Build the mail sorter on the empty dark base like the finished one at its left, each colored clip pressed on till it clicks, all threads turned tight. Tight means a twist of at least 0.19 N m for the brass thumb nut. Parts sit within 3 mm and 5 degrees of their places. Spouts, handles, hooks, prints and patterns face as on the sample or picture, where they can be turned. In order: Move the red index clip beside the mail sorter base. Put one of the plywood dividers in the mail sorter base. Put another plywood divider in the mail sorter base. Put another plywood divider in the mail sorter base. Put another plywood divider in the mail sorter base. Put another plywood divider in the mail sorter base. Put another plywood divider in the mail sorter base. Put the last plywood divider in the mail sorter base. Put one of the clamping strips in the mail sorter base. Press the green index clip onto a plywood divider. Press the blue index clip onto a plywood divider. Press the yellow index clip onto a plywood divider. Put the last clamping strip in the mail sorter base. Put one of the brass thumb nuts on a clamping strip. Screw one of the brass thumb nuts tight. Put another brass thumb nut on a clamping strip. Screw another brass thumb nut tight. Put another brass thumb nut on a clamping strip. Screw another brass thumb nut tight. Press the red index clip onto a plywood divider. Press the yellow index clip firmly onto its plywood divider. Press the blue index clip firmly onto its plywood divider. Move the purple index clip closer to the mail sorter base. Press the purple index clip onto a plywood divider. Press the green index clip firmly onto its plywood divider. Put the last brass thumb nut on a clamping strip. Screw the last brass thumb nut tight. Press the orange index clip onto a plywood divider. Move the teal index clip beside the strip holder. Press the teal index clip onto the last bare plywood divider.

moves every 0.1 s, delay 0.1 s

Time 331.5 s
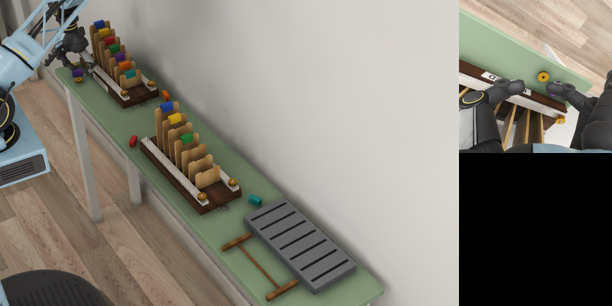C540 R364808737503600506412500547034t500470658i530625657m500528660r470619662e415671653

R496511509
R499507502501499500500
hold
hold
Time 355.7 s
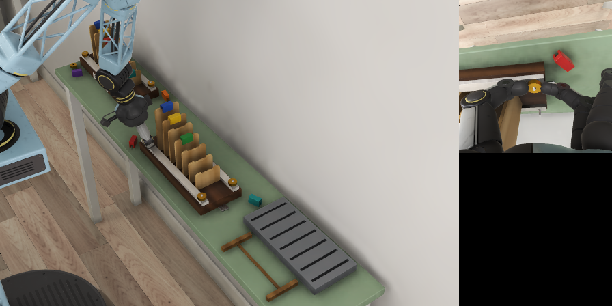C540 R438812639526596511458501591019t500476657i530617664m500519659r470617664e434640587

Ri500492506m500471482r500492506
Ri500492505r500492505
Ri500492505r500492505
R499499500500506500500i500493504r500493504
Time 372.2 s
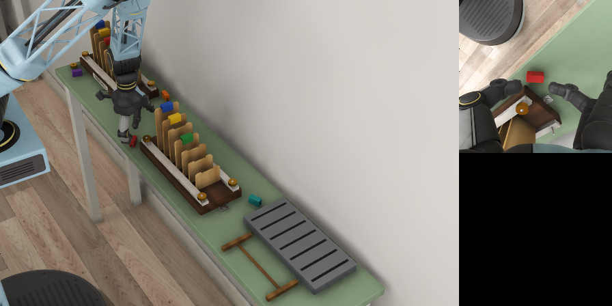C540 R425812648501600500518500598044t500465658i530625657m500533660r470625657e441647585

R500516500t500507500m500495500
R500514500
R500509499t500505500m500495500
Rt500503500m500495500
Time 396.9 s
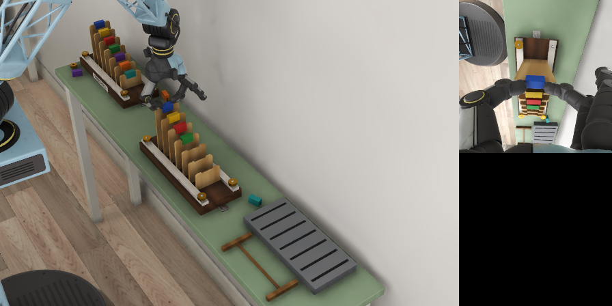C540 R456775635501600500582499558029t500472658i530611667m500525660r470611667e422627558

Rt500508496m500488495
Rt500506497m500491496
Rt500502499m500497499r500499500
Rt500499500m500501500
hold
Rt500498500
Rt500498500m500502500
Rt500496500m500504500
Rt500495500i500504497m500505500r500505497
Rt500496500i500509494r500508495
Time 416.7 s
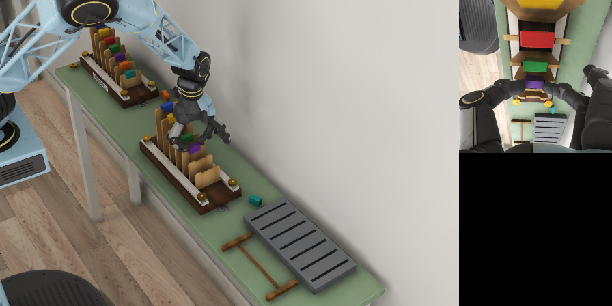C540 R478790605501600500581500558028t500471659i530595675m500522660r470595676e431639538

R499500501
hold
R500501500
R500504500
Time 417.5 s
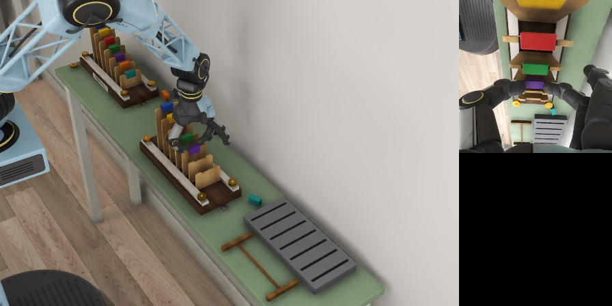C540 R478792605501600500581499558029t500471657i530595675m500523660r470595676e432639539

R500512500
R500508500
R500503500
R500499500
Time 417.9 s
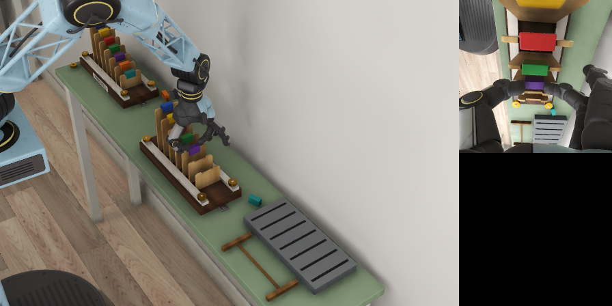C540 R478792605501600500581500558029t500471657i530594676m500523659r470594677e432640539

R500496500
R500496500
hold
hold
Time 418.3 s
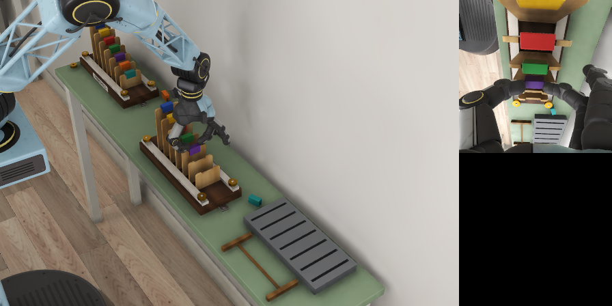C540 R478791605501600500581500558028t500471659i530594676m500522660r470594677e432639539

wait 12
Rt500521487m500470482
hold
hold
hold
hold
Rt500511494m500484492
Rt500499500m500499500
Rm500501500
Rt500499500
Rt500499500m500502500
Rt500498500i500511494m500505500r500511494
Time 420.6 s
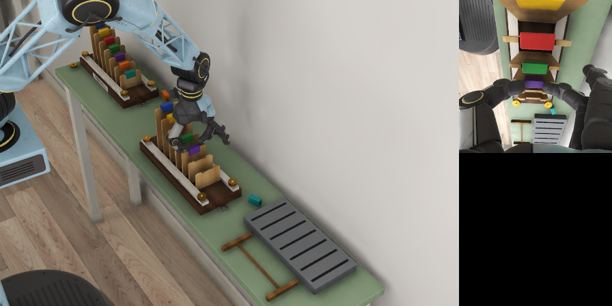C540 R478791605501600500581499558029t500470659i530594676m500523660r470594677e431639539

Rt500495499i500520489m500508500r500519490
Rt500496499i500520489r500524485
Rt500498499i500515490r500516489
Ri500512491
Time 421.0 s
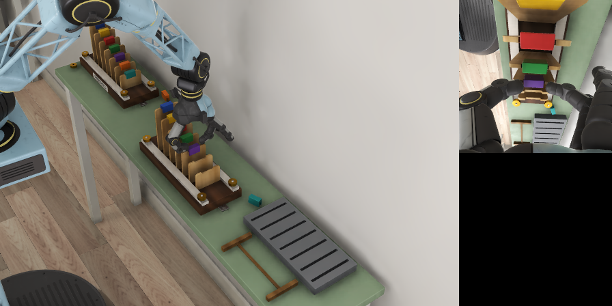C540 R478791605501600500581499558040t500466658i530613666m500530660r470615665e431639539

R500497500t500499500i500509492m500502500
R500492500i500507494r500505496
R497487503r500506495
R493484509e492492501
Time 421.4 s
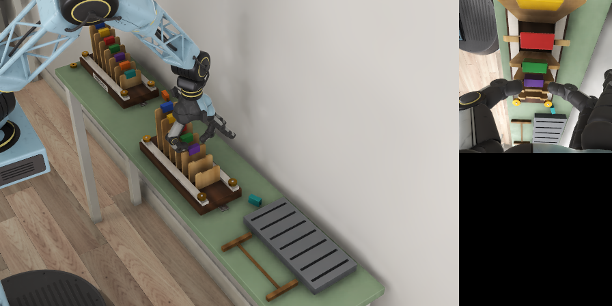C540 R478789605501600500581499558043t500465658i530623658m500532660r470615665e430637539

R489485515i500501499r500505496e492491504
R486486518r500505496e492491508
R488491515500501500500r500505496e495493509
R493499509r500505495
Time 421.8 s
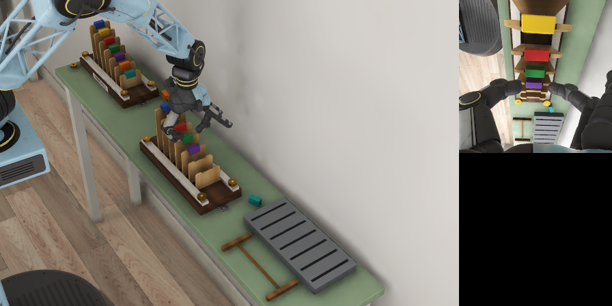C540 R474783610501600500581499558043t500465658i530624657m500532660r470619662e427634541

R498504503r500504496
R500504501
Rr500505496
hold
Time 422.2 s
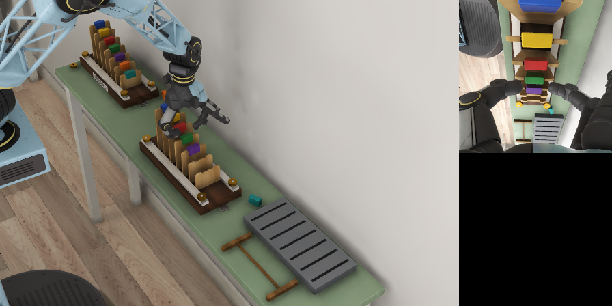C540 R472783612501600500582499557043t500465658i530624657m500532660r470620661e427634543

hold
R500504499r500501499
R500508499
R500511499
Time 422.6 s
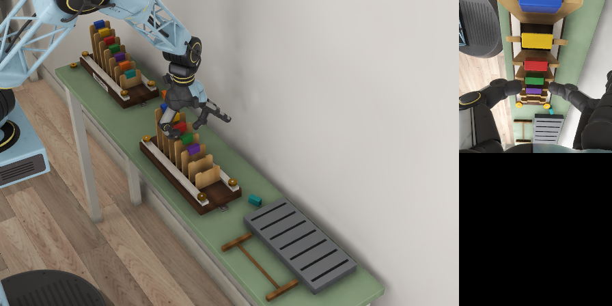C540 R472784612501600500582499557043t500465658i530624657m500532660r470625657e428635543

R500510499
hold
R500502500
hold
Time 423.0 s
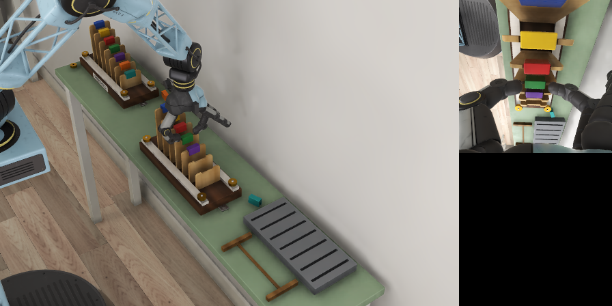C540 R472788612501600500582499557043t500465658i530624657m500532660r470625657e430636544

Rt500505500m500496500
Rt500507500m500495500
Rt500506500m500495500
Rt500504500m500495500
Rt500503500m500495500
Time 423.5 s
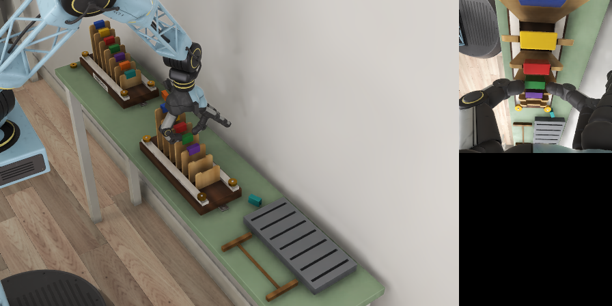C540 R472788612501600500582499557033t500471658i530624657m500527660r470625657e430636544

Rt500498500m500499500
Rt500501499i500498502m500496498r500498502
Rt500502498i500497503m500494497r500497503
hold
Rt500503499i500496504m500495499
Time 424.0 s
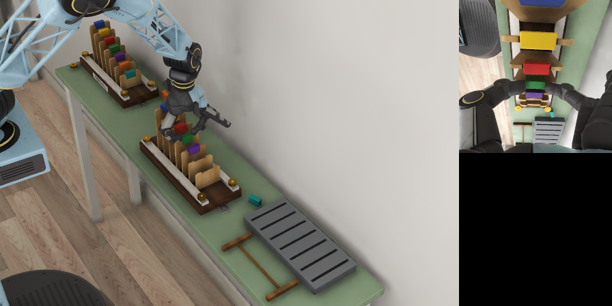C540 R472788612501600500582499557031t500471658i530623658m500525660r470623659e430636544

Ri500496504r500498501
hold
Ri500499500
Rt500504499i500501499m500495498r500498502
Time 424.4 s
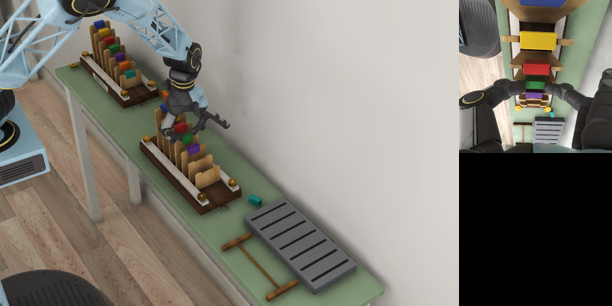C540 R472788612501600500582499557030t500471658i530619662m500525660r470620661e430636544

hold
R500502500
R499505500
R499508501r500500499
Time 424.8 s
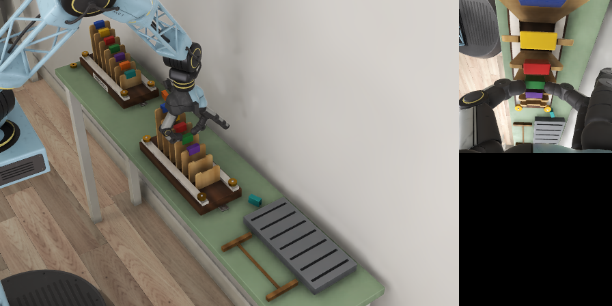C540 R472788612501600500582499557030t500471658i530617664m500525660r470619662e430636544

R500511501
R500512500m500494499r500500499
R500512500
R500509500
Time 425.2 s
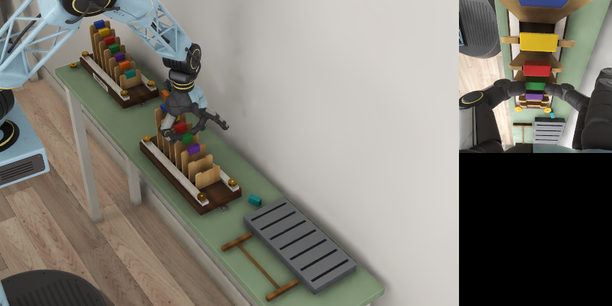C540 R472789612501600500582499557030t500471655i530617663m500525658r470618662e430636545

R500505500
R500501500
R500497500
R500496500
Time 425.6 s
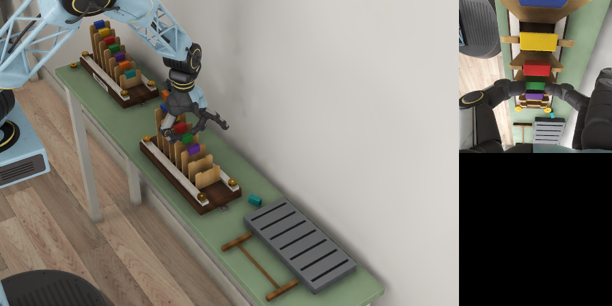C540 R472788612501600500582499557030t500471657i530617663m500525659r470618662e430636544

Re500501496
R500499500
Rt500504499m500493498r500499501
hold
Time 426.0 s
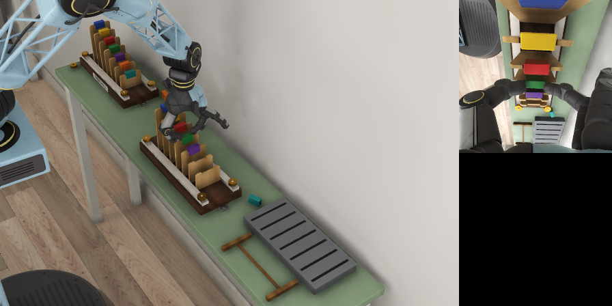C540 R472787612501600500582499557029t500472658i530617663m500524660r470618662e430636543

Rt500505498i500502498m500492497r500498502
Rt500503499i500501499m500496498r500500501
Rt500500499i500501500m500500499r500501499
Rt500499500m500501500
hold
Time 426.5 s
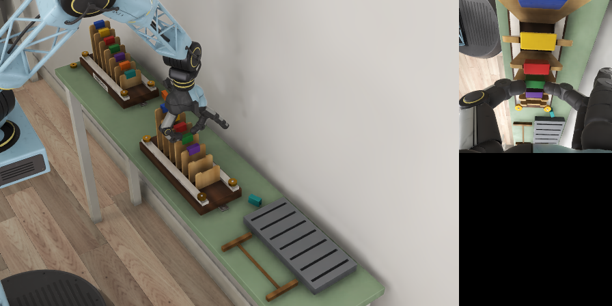C540 R472787612501600500582499557029t500472658i530616665m500524660r470617663e430636543

Rt500498500i500501499m500502500
Rt500498500m500502500
Rt500495500i500501500m500506500
Ri500504497r500504498
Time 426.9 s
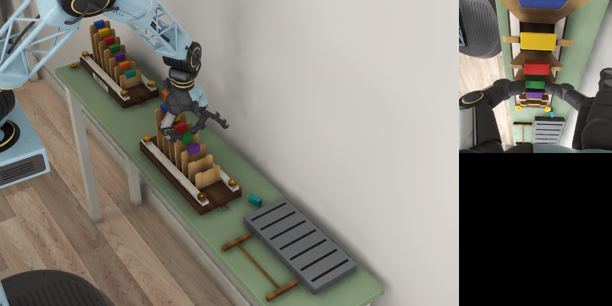C540 R472787612501600500582499557034t500470658i530618663m500527660r470618662e430636543

Rt500497500i500505496r500505496
Ri500505496r500505496
hold
Ri500503497r500505496
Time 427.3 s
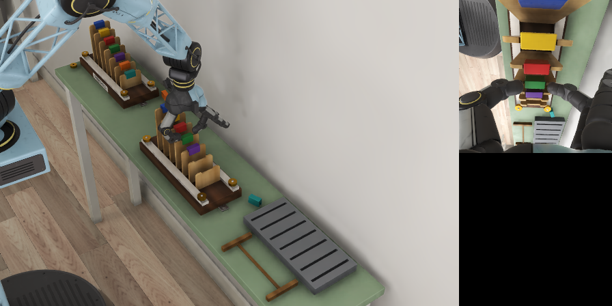C540 R472787612501600500582499557040t500467658i530622659m500531660r470620661e430636543

hold
Ri500503497
R500496500t500504500i500503497m500497500
R500489500t500505499i500502498m500494498r500499501
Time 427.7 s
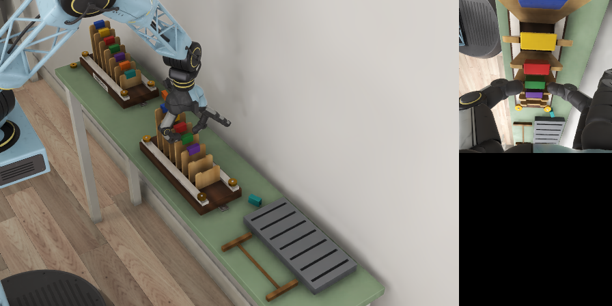C540 R472787612501600500582499557041t500467658i530622660m500531660r470625657e430636543

R497483503t500502500i500503497m500499500r500499500
R492479509t500501500m500498500
R485479519t500506498i500501499m500490497r500497503
R478478530t500500501i500504496m500500501r500502499e488487515
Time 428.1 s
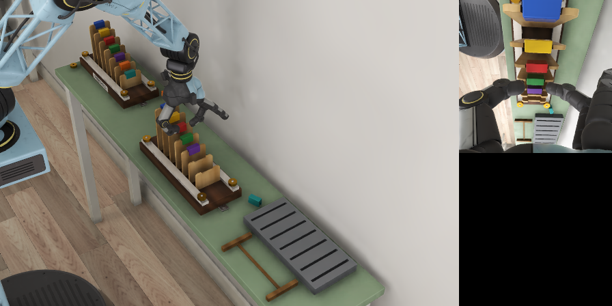C540 R469779616501600500582499557032t500470657i530620661m500526659r470623658e424631545

R472478537i500505496e488488519
R470477540t500498501e487487521
R469478541500499501500e488488522
R469479541500498501500e490490522
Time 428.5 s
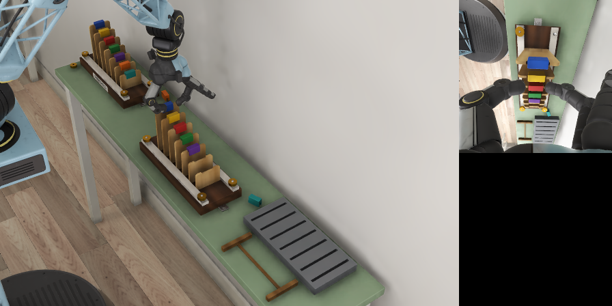C540 R459771630502600500582499557033t500470658i530624658m500527660r470624658e420627551

R468484541500497500500e493494522
R467491542500494500500e498497524
R465497543500492500500e503501527
R466501544500490500500e506504530
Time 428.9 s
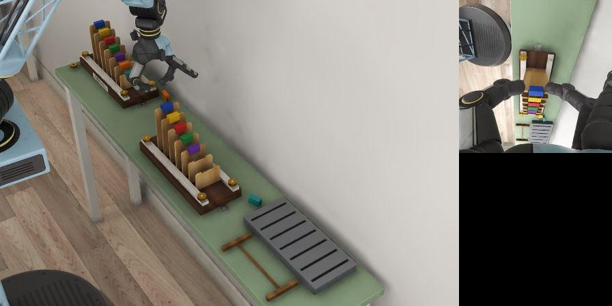C540 R444765649502600499577499564033t500470658i530625657m500527660r470624658e417623564

R466503544500490500500e507506531
R466503544500489500500e507507533
R466502544500489499500e507508533
R465502544500489499500
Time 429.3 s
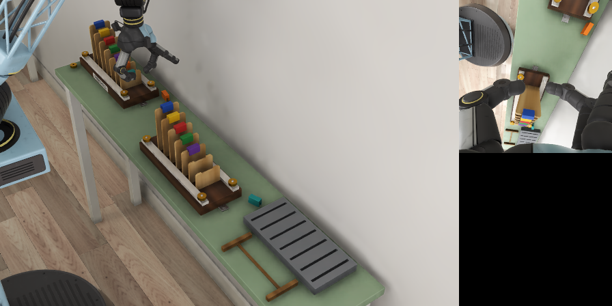C540 R430766667503600499567499575033t500470658i530625657m500527660r470624658e420626578

R465503543500489500500
R465503544500490500500e504511537
R465503544500490499500e504513538
R465502544500489499500e502513538
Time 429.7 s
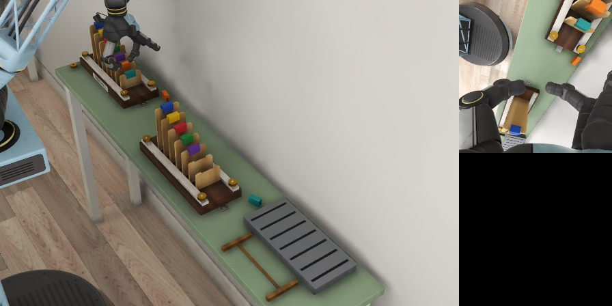C540 R417767683504600499557499582033t500470658i530625657m500527660r470624658e421629589

R465502544500489500500e501514539
R466502544501489500500e499515540
R466502544501490499500e497516540
R465502543500490499500e495517541
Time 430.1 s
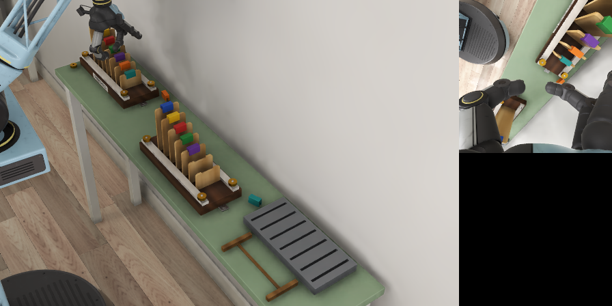C540 R401768704505600499542499591033t500470658i530625657m500527660r470624658e421637610

R465502544500489499500e493518541
R465503544500489499500e492519541
R465503543501489499500
R465503544501490500500
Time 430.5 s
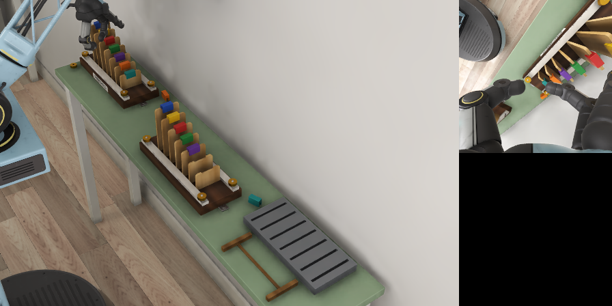C540 R387769722506600499527499596033t500470658i530625657m500527660r470624658e418645627

R465502543500490500500e486522540
R466503544500489499500e485524540
R467507542501490499500e483524539
R470515538501493499500e482525537
